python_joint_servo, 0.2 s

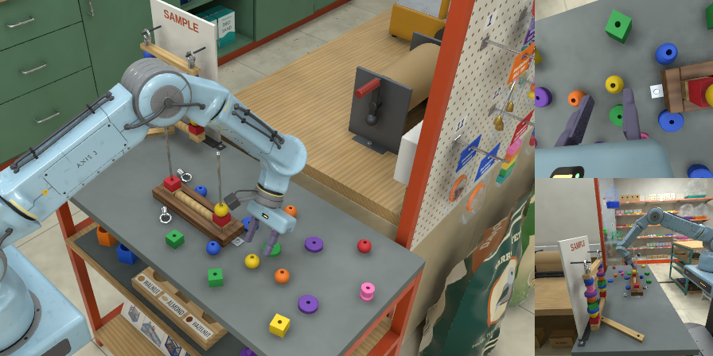R joints 10 59 -11 80 -24 83 -42, 551 -168 60, -50 0 -87, 0 100 0, 44. Torso joints 577. Camera -66 -765 963, 57 51 -65, 68 -73 2
arm.servo_j([0.172, 1.038, -0.185, 1.388, -0.413, 1.452, -0.728])
arm.gripper.move(0.044)
torso.move(0.577)

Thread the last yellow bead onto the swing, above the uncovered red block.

arm.servo_j([0.172, 1.049, -0.183, 1.397, -0.403, 1.426, -0.717])
